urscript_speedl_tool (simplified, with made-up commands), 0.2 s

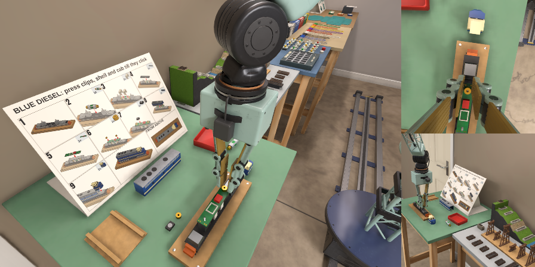R 71 418 346, 0 100 0, 84 0 -54, 16. Camera 505, 1 62 78, 100 -1 0

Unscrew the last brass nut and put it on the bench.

speedl(in_tool([-0.045, 0.022, 0.000, 0.00, 0.00, 0.00]), a=5)
rq_move(231)
